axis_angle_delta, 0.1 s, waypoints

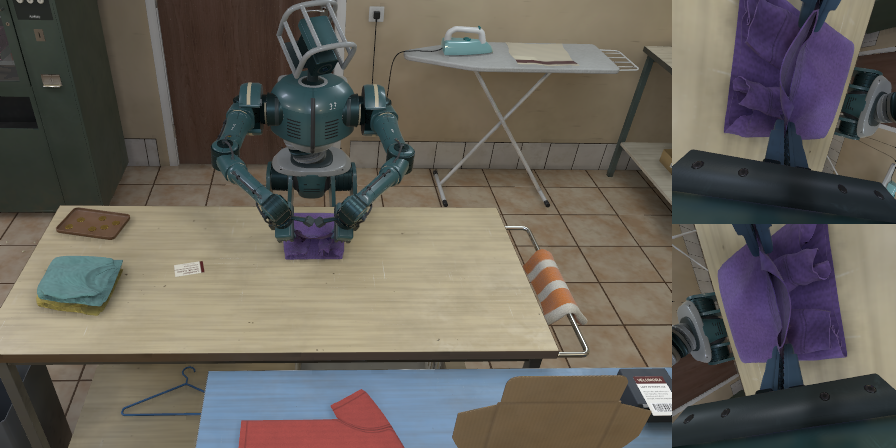R 503 -65 915, -52 21 -83, 85 1 -53, 3. L 503 69 913, -52 -20 -83, -85 1 53, 3. Base. Camera 1992 -24 2050, -80 5 -59, 4 100 3

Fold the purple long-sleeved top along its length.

right position: 0.2 0.0 -0.7; rotation: 0.12 0.97 -0.19 0.2; gripper: 0.0
left position: 0.2 0.0 -0.6; rotation: 0.22 0.97 0.10 0.1; gripper: 0.0
